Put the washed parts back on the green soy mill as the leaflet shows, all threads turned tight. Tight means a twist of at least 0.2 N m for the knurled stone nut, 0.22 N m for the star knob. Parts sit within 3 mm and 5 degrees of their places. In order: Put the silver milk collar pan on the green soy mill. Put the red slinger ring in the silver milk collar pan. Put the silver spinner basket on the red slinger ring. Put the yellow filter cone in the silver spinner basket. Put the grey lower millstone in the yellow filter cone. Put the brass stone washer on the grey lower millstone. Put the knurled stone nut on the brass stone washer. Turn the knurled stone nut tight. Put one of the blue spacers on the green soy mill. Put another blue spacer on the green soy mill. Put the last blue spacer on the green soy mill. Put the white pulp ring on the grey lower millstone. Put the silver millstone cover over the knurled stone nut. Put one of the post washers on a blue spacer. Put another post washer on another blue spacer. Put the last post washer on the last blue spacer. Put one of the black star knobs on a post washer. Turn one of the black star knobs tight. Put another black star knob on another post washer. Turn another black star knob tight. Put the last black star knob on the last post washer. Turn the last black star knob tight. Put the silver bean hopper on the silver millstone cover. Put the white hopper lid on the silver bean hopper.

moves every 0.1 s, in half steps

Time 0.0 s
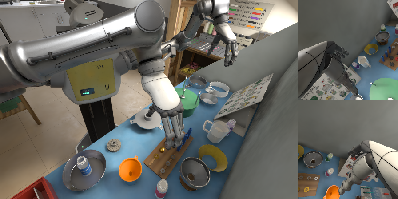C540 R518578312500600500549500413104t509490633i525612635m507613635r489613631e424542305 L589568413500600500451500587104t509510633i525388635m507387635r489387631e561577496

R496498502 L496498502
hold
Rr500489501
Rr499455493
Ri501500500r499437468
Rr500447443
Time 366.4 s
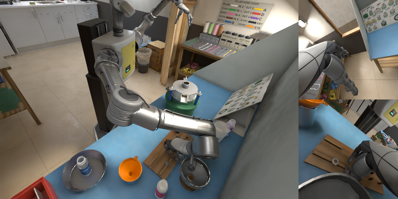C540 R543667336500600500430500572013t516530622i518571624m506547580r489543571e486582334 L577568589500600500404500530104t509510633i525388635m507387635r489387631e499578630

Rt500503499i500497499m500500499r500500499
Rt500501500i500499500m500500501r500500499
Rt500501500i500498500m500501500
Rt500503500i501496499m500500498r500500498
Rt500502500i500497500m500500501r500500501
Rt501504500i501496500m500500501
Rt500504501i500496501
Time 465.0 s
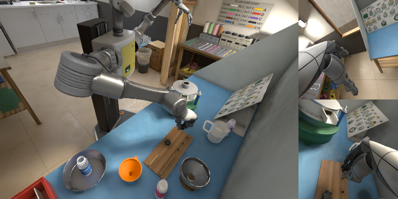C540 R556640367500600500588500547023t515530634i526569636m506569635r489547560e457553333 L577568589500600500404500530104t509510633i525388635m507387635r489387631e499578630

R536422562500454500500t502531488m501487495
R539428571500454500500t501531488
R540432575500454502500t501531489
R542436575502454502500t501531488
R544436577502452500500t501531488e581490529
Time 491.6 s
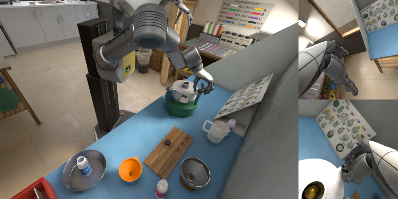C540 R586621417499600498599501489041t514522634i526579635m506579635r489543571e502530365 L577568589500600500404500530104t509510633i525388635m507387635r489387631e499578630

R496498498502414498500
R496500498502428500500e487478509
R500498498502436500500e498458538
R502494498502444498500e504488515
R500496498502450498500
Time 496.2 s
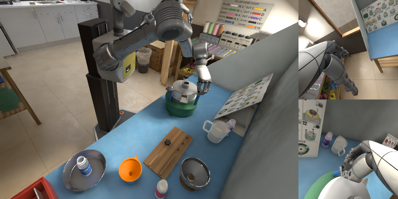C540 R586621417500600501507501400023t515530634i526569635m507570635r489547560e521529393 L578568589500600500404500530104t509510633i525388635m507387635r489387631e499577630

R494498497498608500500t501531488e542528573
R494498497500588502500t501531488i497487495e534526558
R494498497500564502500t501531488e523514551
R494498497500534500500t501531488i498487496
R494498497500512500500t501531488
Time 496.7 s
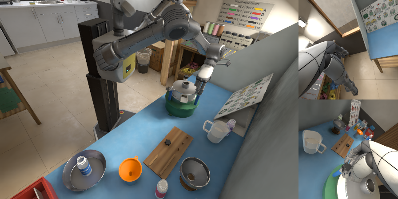C540 R586621417500600500440500420023t515530634i526569635m506569635r489547560e528532407 L578568589500600500404500530104t509510633i525388635m507387635r489387631e499577630

Rt501531488
R496498498t501531488
Rt501531488
Rt500525492i498489497m500489496
Rt500510498i499496499m500496499
Rt500499500i500501500m499500500
Rm500500499
Ri500501500m500501500
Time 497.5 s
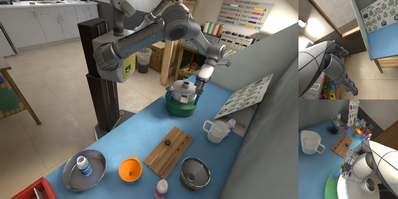C540 R586621417499600500439499421027t515527634i526570635m506571635r489547560e528533407 L577568589500600500404500530104t509510633i525388635m507387635r489387631e499577630

Rt500500499i500501500m500501500
Rt500499500i500503500m500503500
Rt499495500i500506500m500506500r500499503
Rt499494500i500507500m500507500r500498506
Rr500497507
Rt500499500i499503500r500498507
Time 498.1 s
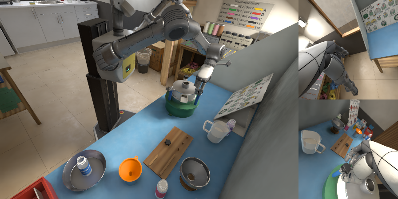C540 R586621417499600500440500420040t514522634i526578635m506578635r489544566e528533407 L577568589500600500404500530104t509510633i525388635m507387635r489387631e499577630

hold
R496498500500498500500r500500503
R496498498500480500500
R498498498500454498500e486482497
R498498498500426498500
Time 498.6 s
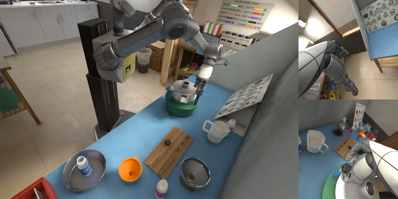C540 R586621416499600500454500411041t514522634i525579635m506579635r489543571e526531406 L578568589500600500404500530104t509510633i525388635m507387635r489387631e499578630

R498496498500404500500
R496498498500394500500
R498498498500390498500e457476431
R498498500502390498500
R496498500502390500500e452500406
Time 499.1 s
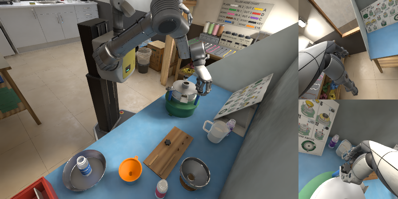C540 R586621416499600499547500412041t514522634i525579635m506579635r489543571e515524390 L577568589500600500404500530104t509510633i525388635m507387635r489387631e499577630

R496500500502390500500
R498500500502390498500e447526394
R498498500502390498500
R496498498502390498500e450530418
R496498498504402498500
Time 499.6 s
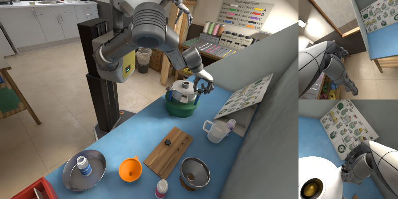C540 R586621417500600498600500496041t514522634i525579635m506579635r489543571e501529365 L577568589500600500404500530104t509510633i525388635m507387635r489387631e499578630

R496500498504416500500
R498500498502426500500
R502496496502438498500e503474526
R502494498502448498500e507518489
R498496500500452498500
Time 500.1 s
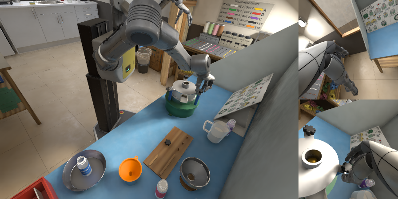C540 R586620417501600500582500558041t514522634i525579635m506579635r489543571e498528363 L577568589500600500404500530104t509510633i525388635m507387635r489387631e499578630

R494500495500452500500
R496500496500442502500
R496500500500424502500
R496500502500408500500
R496498500500398500500
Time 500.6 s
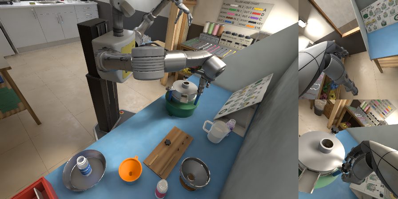C540 R586621417501600500531500595041t514522634i525579635m506579635r489543571e505553352 L577568589500600500404500530104t509510633i525388635m507387635r489387631e499578630

R496498498500398502500e576568540
R496500500500414502500
R496500500500438502500t500501500i500499500m500498500
R496500498498468502500t501504500i500496500m500495500
R496500498498490502500
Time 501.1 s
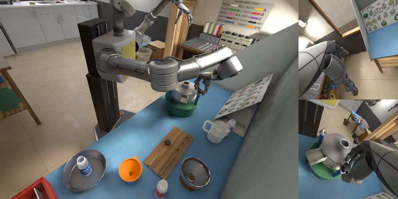C540 R586621417501600501466499594038t514523634i525578635m506577635r489543571e518565360 L578568589500600500404500530104t509510633i525388635m507387635r489387631e499578630

Rt501504500i500496500m501495500
R498500500t500503500i500496500m501495500
Rt500503500i500496500m500495500
Rt500503500i500496500m500500499
Rt500499500i500496500m500501499
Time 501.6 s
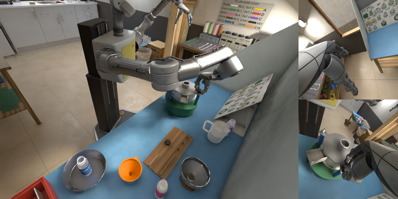C540 R586621417500600500465500594028t515528634i525571635m507572635r489543571e519565360 L577568589500600500404500530104t509510633i525388635m507387635r489387631e499578630

Ri500496500
Rt501508498i500497499m500495499
Rt502520495i499492497m499489497r500500497
Rt501518495
R496498498500506500500t501520494i498491497m499490496r500500497e500492502
R496498498500526500500t501520494i498490497m500489496r500500497e485486488
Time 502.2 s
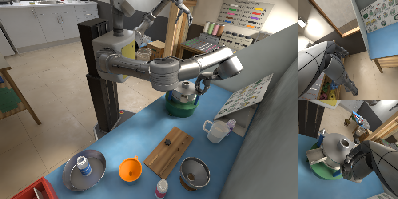C540 R586621417500600500467500594024t515530633i526570635m506571635r489544568e519564360 L578568589500600500404500530104t509510633i525388635m507387635r489387631e499578630

R498498498500550500500t501522494i498489497r500500497
R498498496500578498500t502524493i499488497m500488496r500500497e446466458
R498498496500600498500t502527491i498486496m499487495r500501497
R498500496500604498500t502528490i498484495m499484494r500501497e436428477
R498500496500598498500t502528489m499484493r500501497
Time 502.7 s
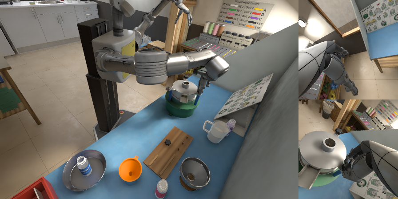C540 R586621417500600499539501592023t515531634i526570635m507571635r489544563e504552352 L577568589500600500404500529104t509510633i525388635m507387635r489387631e499578630

R498500498500582498500t502528489
R498500498502568498500t502528490r500501498e477410542
R498498496500560498500t502528490e487418549
R496500496500556500500t502528489r499502499e493462523
R494500497500566500500t502528489e500522482
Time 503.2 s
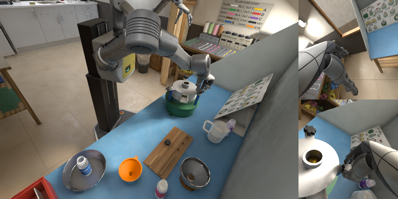C540 R586621417499600500587501550023t515531634i526570635m507570635r489546560e498532360 L577568589500600500404500530104t509510633i525388635m507387635r489387631e499577630

R496500496500578498500t502528489e512554467
R496498496500588498500t501528490
R496498496498598498500t501528490
R498500496498606500500t501528490
R498500496498610500500t501528490e563476583
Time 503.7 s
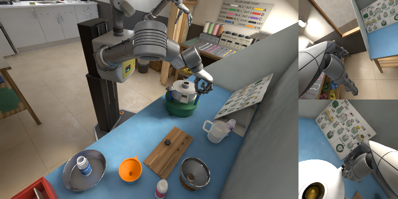C540 R586621417500600501595500468023t515531634i526570635m507570635r488547560e506537362 L577568589500600500404500529104t509510633i525388635m507387635r489387631e499578630

R496498496498612500500t501528490
R496498496498610502500t501529489e562480601
R496498496498610502500t501529489
R494498495498610502500t501529489i497486495m500486494e551494602
R494498495498610500500t501529489
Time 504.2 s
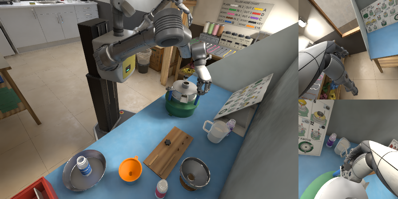C540 R586621417500600501519501402023t515530634i526569635m507569634r488547560e521533387 L578568589500600500404500530104t509510633i525388635m507387635r489387631e499577630

R494500497498608500500t501530489e543512585
R494500497498600502500t501530489e532502592
R494498499500578502500t501530489e523498585
R496498500500552500500t501530489i498487496
R496498498500524500500t501530489
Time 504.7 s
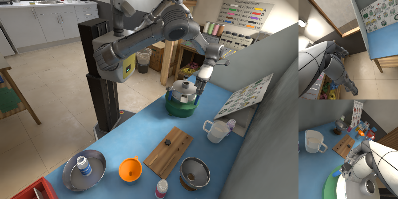C540 R586621417500600500442500419023t515530634i525569635m508569635r488547560e528533406 L578568589500600500404500530104t509510633i525388635m507387635r489387631e499578630

Rt501530489
Rt501530489
Rt501530489
Rt500519495i499492498m499492497
Rt500503500i500499500m500498500
Rt500499500i500501500m500501500
hold
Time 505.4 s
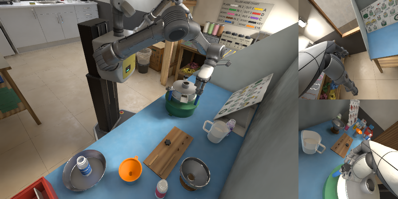C540 R586621416499600500440500420027t515527634i526570635m507571635r488547560e528533406 L577568589500600500404500530104t509510633i525388635m507387635r489387631e499578630

Rt500500499m500501499
Ri500501500m500501500
Rt500497500i500505500m500504500
Rt499494500i500508500m500507500r500498504
Rt499494500r500499505
Rt500497500r500499506
Rm499502500r501499506
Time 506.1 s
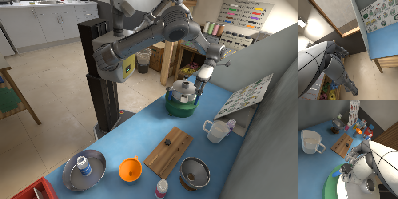C540 R586621417499600500440500420041t514521634i526578635m508578635r488546565e528533406 L577568589500600500404500530104t509510633i525388635m507387635r489387631e499578630

Rt500501500r501499505
R498498500500492500500r500498504
R498498500500470500500
R496498498500444500500e483478490
R496498496500416498500r500500501
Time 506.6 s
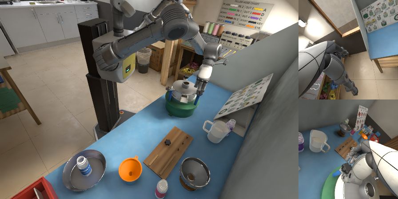C540 R586621417499600500459500409041t514522634i526579635m507579635r489543571e526531404 L578568589500600500404500530104t509510633i525388635m507387635r489387631e499578630

R498498498500398498500
R496498500500392500500
R498498500500390500500e456480425
R498498500502390498500
R496498500502390498500e448506400
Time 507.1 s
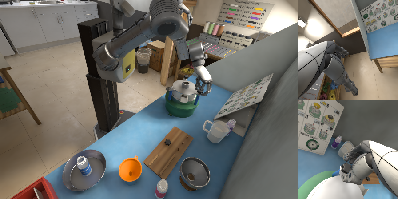C540 R586621417499600499555499417041t514522634i526579635m507579635r489543571e514525386 L577568589500600500404500530104t509510633i525388635m507387635r489387631e499577630

R496500498502390500500
R498498498502390500500e447528398
R498500498504390498500
R496500498504396498500e453526431
R496498496502412498500
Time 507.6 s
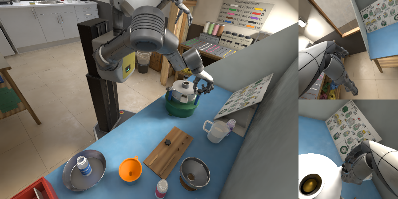C540 R586621417500600499600501504041t514522634i526579635m507579635r489543571e500531363 L577568589500600500404500530104t509510633i525388635m507387635r489387631e499578630

R498498498502424500500e483480504
R498498498502430500500
R502494498502442498500e505478525
R502496498502452498500
R496500498500454500500
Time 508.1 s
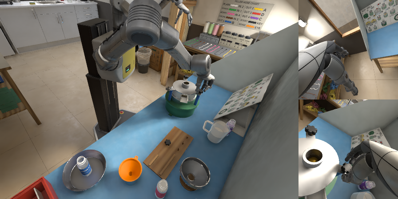C540 R586621417501600500580500560041t514522634i526579635m507579635r489543571e499529363 L577568590500600499404500529104t509510633i525388635m507387635r489387631e499578630

R494500495500454500500
R496498496500440502500
R496498500500418502500
R496500502500404500500e557600494
R498500500500394500500e570578526
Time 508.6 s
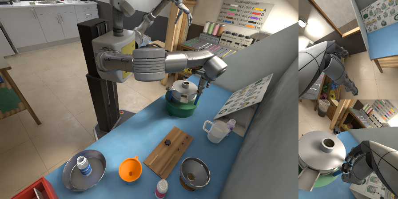C540 R586621417501600500527500596041t514522634i526579635m507579635r489543571e506554352 L577568589500600500404500529104t509510633i525388635m507387635r489387631e499578630

R498498500500398502500
R496500500500418502500
R496500500500446502500t500502500i500498500m500499500e546522541
R496500498498474502500t501504500i500496500m500496500
Ri500496500
